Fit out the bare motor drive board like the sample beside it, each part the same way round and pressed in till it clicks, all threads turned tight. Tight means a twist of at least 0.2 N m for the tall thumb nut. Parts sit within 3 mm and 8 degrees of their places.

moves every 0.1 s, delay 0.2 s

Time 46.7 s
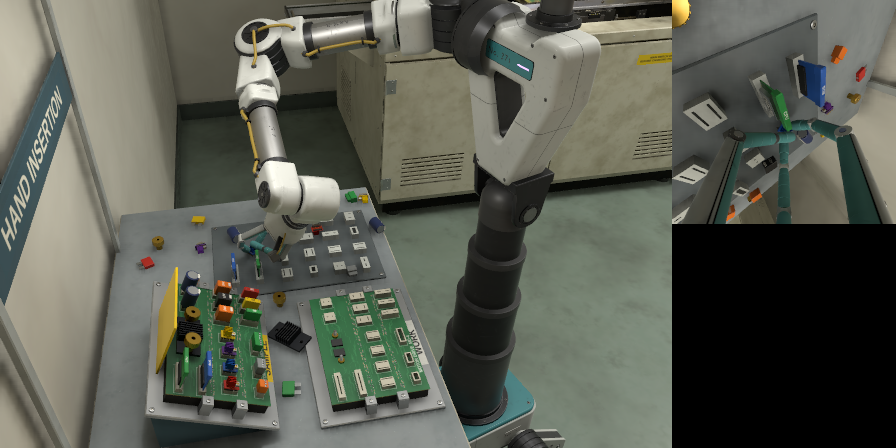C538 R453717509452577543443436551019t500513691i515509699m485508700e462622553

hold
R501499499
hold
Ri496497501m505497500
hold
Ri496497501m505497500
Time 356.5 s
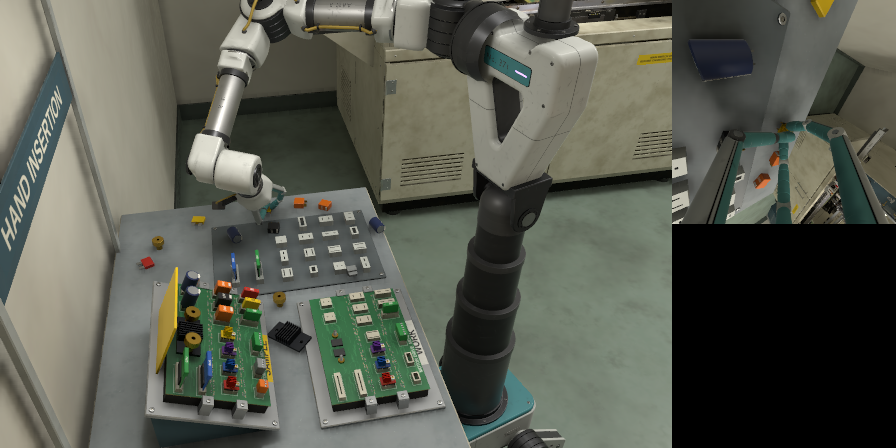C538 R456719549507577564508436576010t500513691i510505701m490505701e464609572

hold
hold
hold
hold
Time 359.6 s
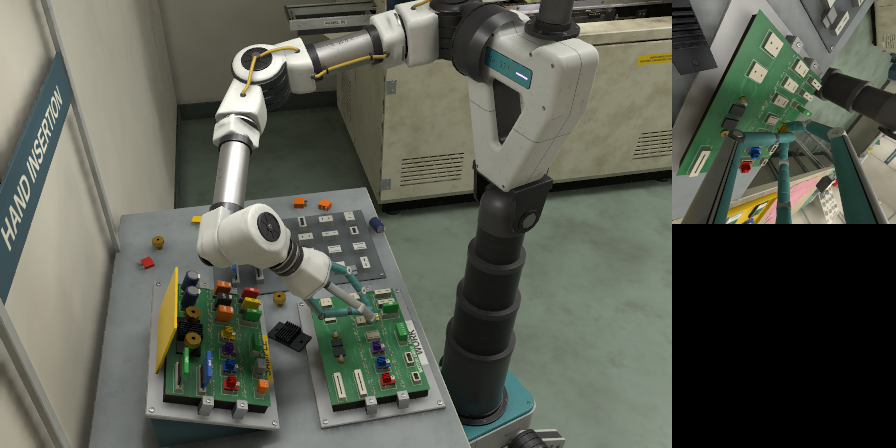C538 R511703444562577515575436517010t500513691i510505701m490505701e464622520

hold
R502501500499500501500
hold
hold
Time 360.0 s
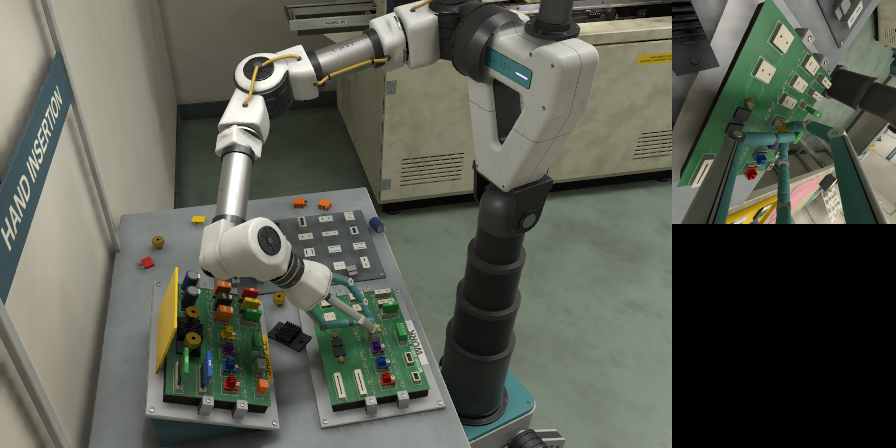C538 R511708443563576514575436517010t500513691i510505701m490505701e465625518

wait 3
R501499500
hold
hold
R503497500499500507500
R506496500498500514500
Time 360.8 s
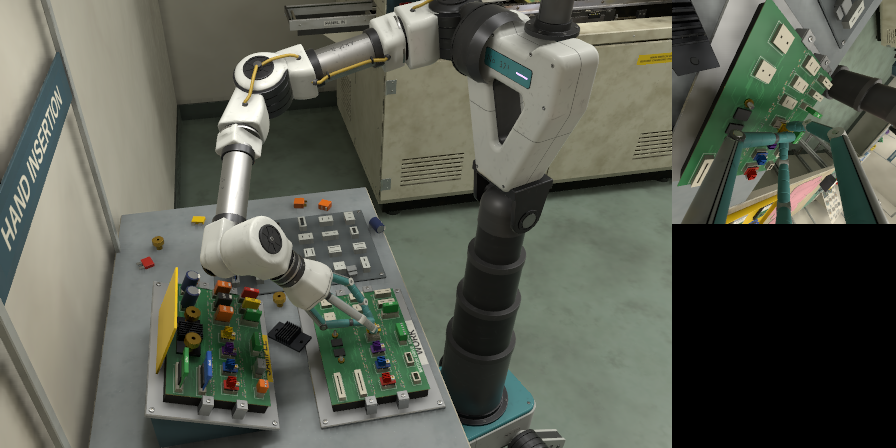C538 R511708443562577513575436517010t500513691i510505701m490505701e465625519

R508495500498500520500
R508495501497501521500
R506498500498501516500
R504501500
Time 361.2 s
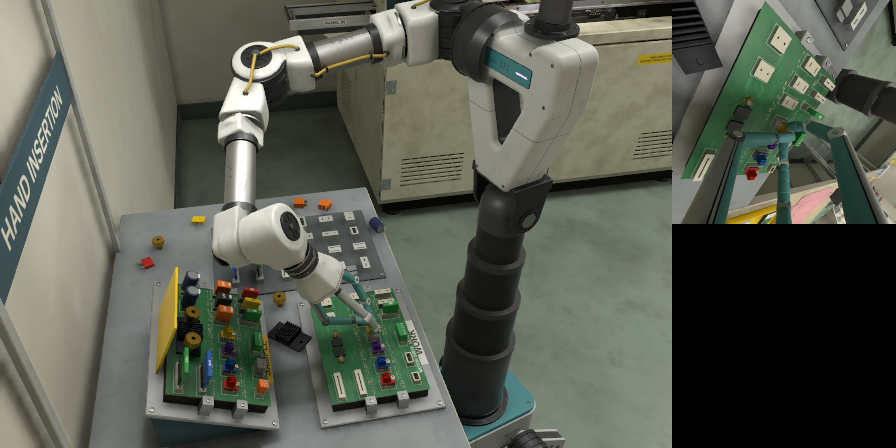C538 R512707443551585512583448518010t500513691i510505701m490505701e464620519

R502503500
hold
R503501500
R504500500
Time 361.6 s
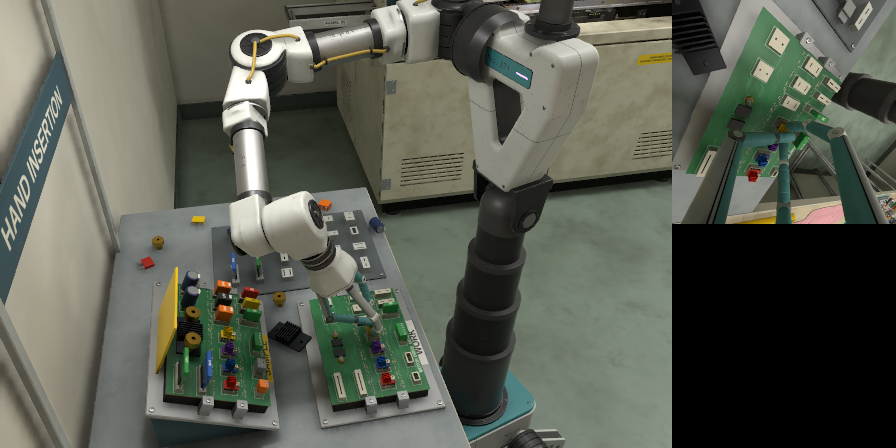C538 R512708443541591510589458518010t500513691i510505701m490505701e464615519

R505499500
R505499500
hold
R503500500
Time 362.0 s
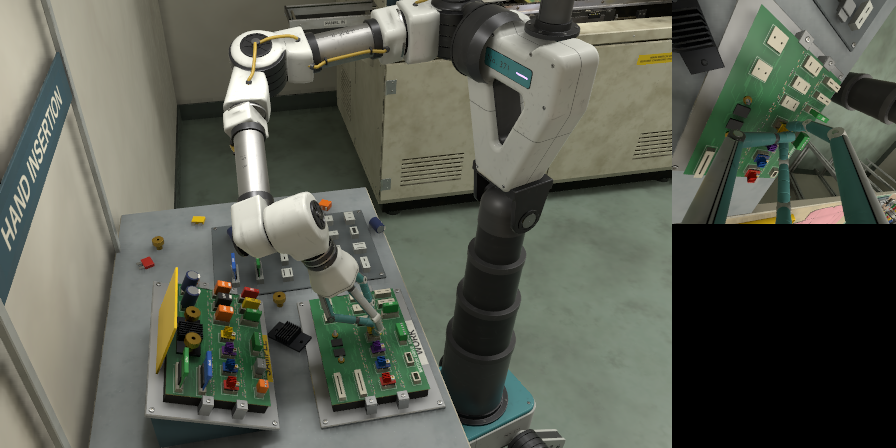C538 R513708443541591510589458518010t500513691i510505701m490505701e464615519

R500501500501500496500
R498503499502500491500
R496505499503500487500
R496506499503500485500
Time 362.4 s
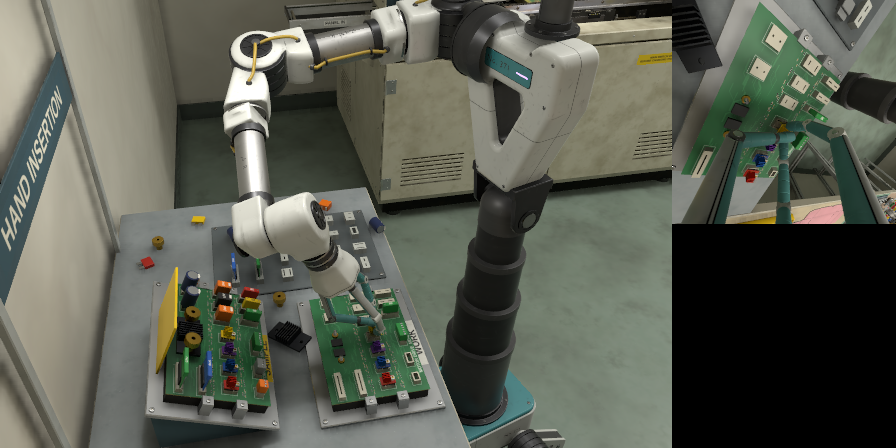C538 R513708443543590510588456518010t500513690i510505701m490505701e464615519

R496507499503500484500
R496508499502500485500
R497508499502500488500t500499501
R498507500501500492500t500497502i489498497
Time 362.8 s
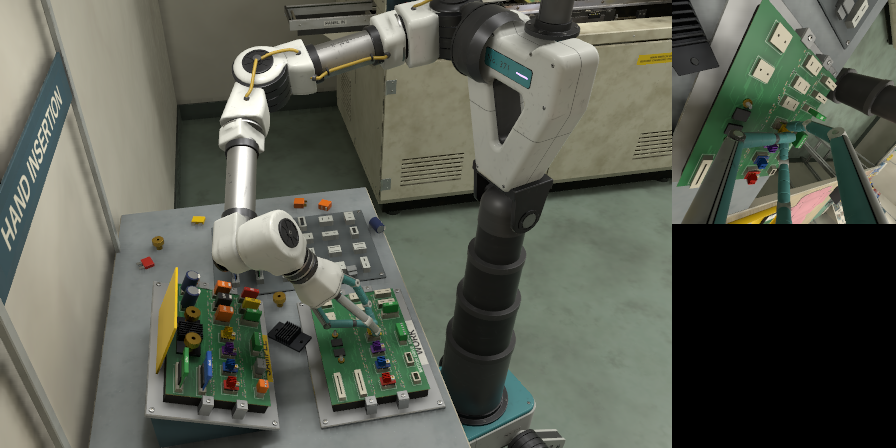C538 R512709443557581513580442516011t500513690i510505701m490505701e465622519

R500505500500500498500t500496503
R502504500500500503500t500495504i489496496m511497497
R503503500t500494504
R503503500500499504500t500493504
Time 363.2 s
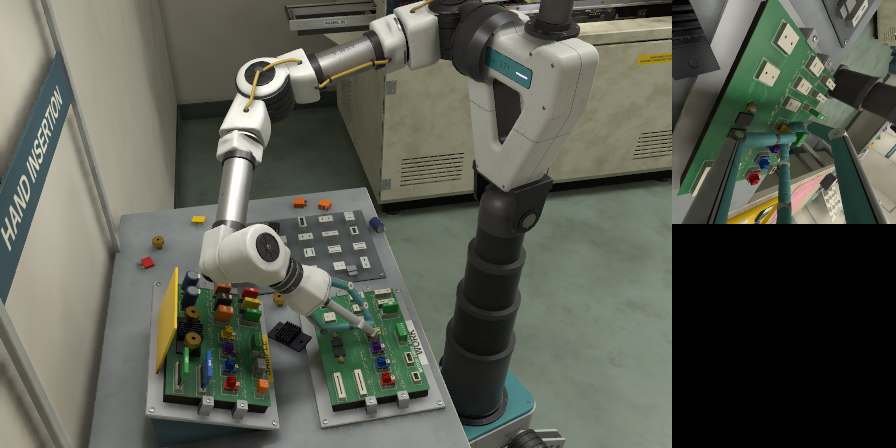C538 R511710443564576514574435516012t500514690i510507701m491507701e466628518

hold
hold
R503503501500500501500
hold
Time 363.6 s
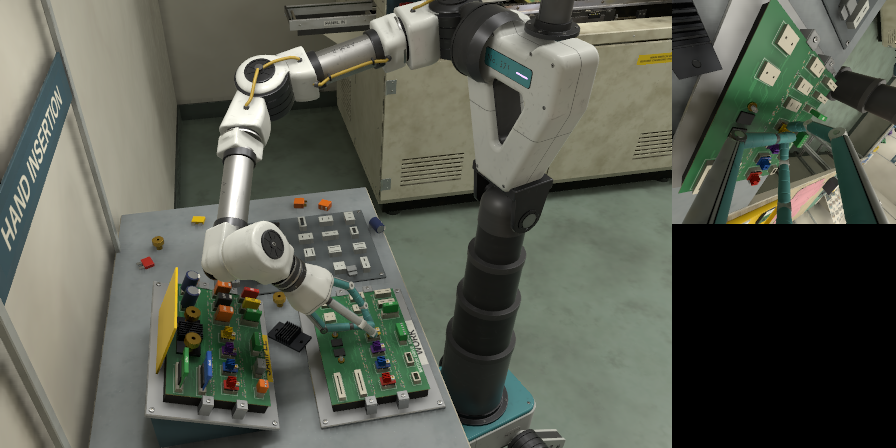C538 R511710443561578514576437516012t500514691i510506701m490506701e466626518

hold
hold
Rt500498500i505503500m495503500
Rt500497500i504503499m496503499
Rt500496500i504503499
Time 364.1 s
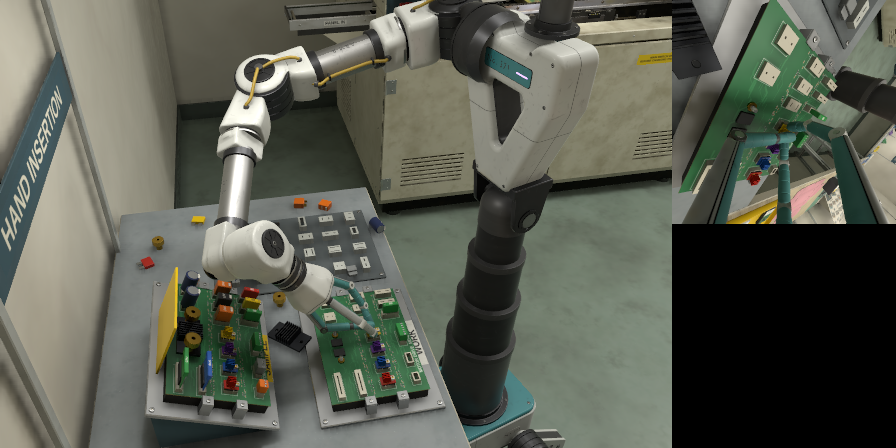C538 R511710443561578514576437516012t500514691i510506701m490506701e466626518

Rt500494502i503502500m497502500
Rt500492504i501500501m499500501
Rt500493504i500499501
Rt500495504
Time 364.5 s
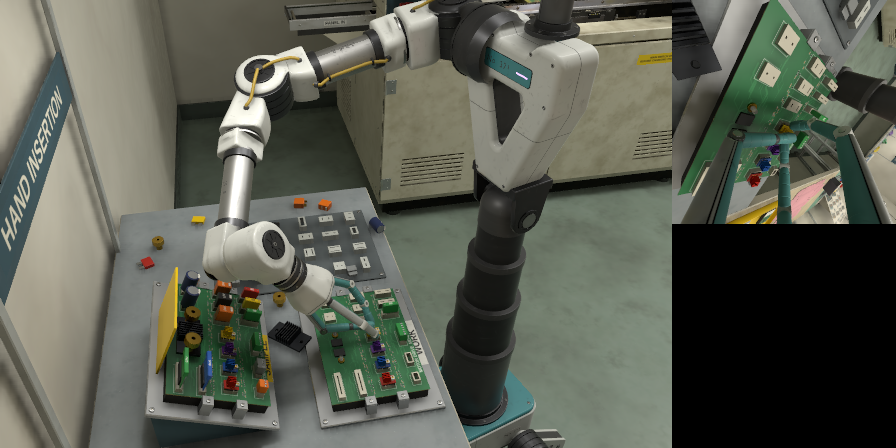C538 R511711443561578514576437516018t500514689i514509700m487509700e466626518

Rt500497503m501499500
Rt500498503i499500500
hold
Rt500496503
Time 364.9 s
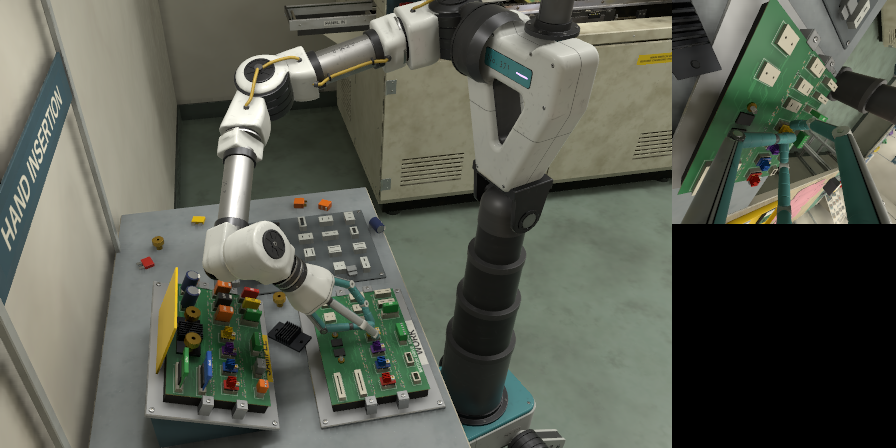C538 R511710443561578514576437516019t500514689i514508701m486508701e466626518

Rt500494504
Rt500492505
Rt500490505
R503503500t500488505
R503505500t500486505
R503508500t500485506
R502509500t500485507
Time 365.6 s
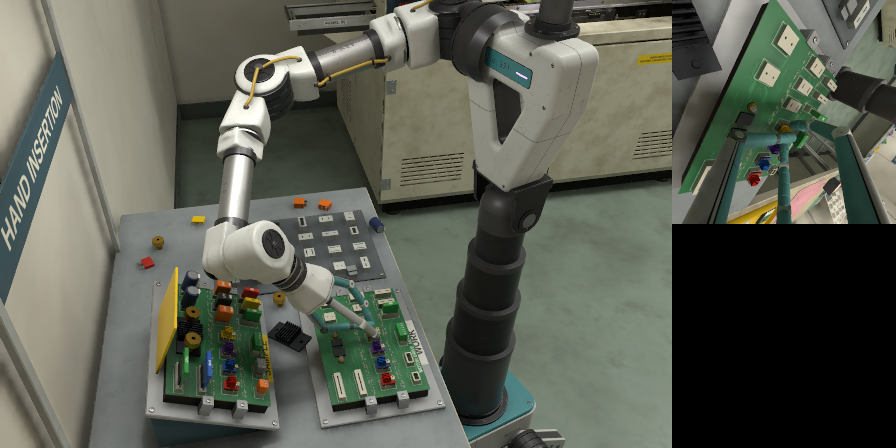C538 R511710443561578514576437516018t500514690i514508700m486508701e466626518

R502510500t500484508
Rt500484509
hold
hold
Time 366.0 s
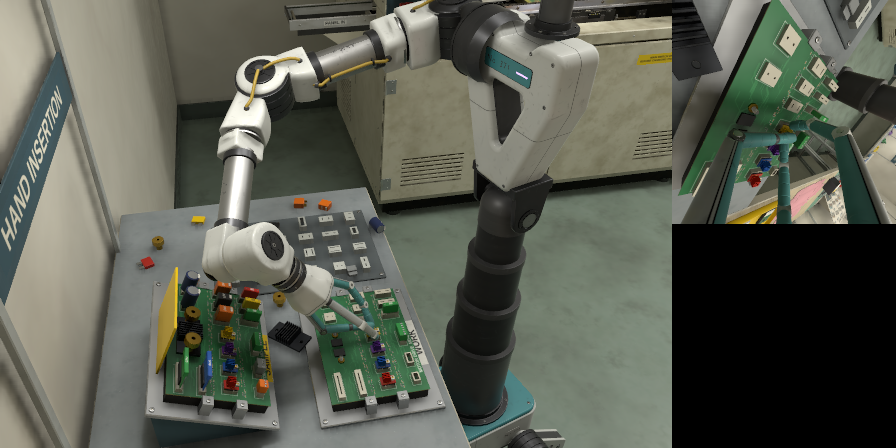C538 R511711443561578514576437516018t500514689i514508700m486508701e466627518

Rt500482509
Rt500481510
R503505500t500480510
R503501500t500478510
R502496501t500476510
R498485502499498501500t500476510e497488504
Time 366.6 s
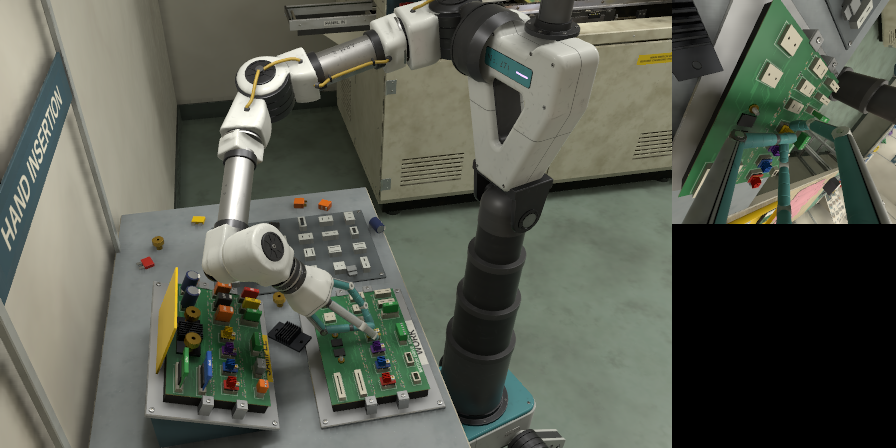C538 R511711443561578514576437516018t500515690i514508701m486508701e466627518

R492477505497494501500e495482507
R490479514492486500500t500486506
R492487523488478498500t500503499
R494494530484472497500t500517493i501500500m499500500
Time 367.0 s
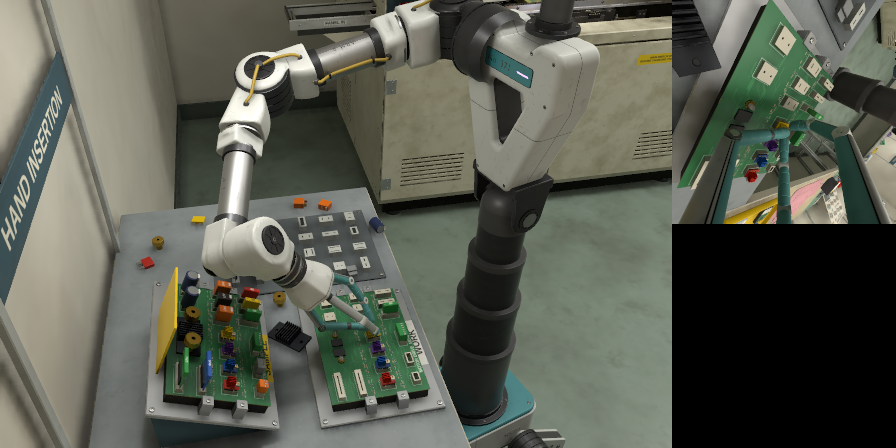C538 R511707443561578514576438518009t500499697i514508701m486508701e465624518

R496498533483468496500t500517493i501500499m499501499
R496500535483467496500t500510495
R496500535483467496500t500504498i501501499m499501499
R496500534483467495500t500502499
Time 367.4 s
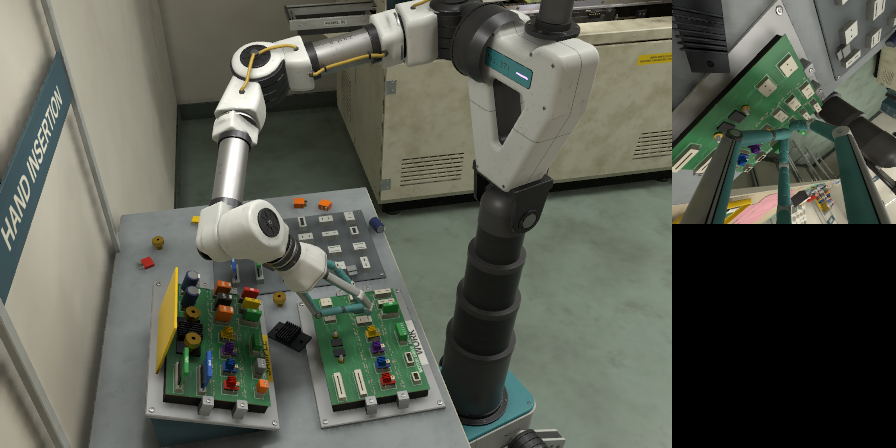C538 R508705452559579518565441547014t500508693i514508700m486508700e463622525

R495500534483467494500
R496501534484467494500
R496501534485467493500
R496501535485467493500
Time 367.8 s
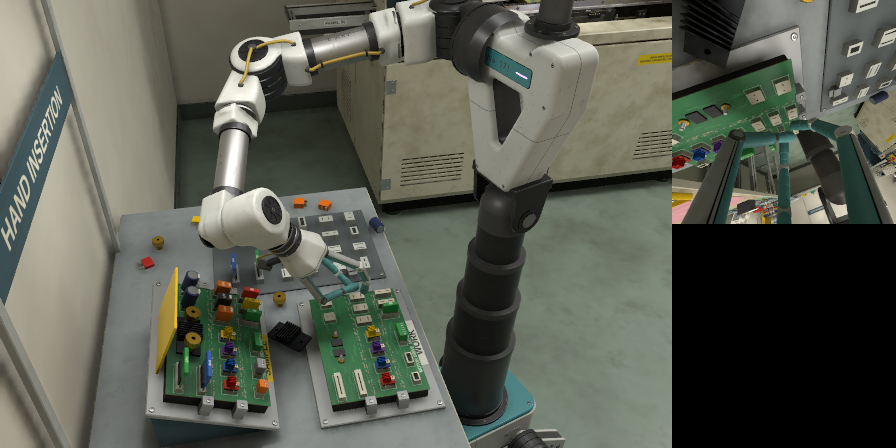C538 R505705464555580524539450577019t500513691i515509699m485509700e462623532

R496501534485467492500
R496501535485467491500
R496501534486467491500e500499522
R496500534486467490500e500498521
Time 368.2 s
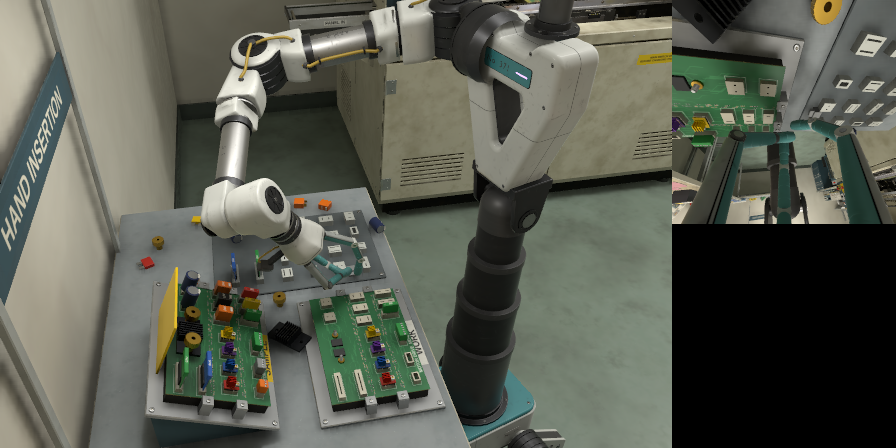C538 R503706475552580529504463593019t500513691i515509699m485509700e462623540

R496500534486467490500
R496500534486467489500
R496501535487467489500
R496501535487467488500
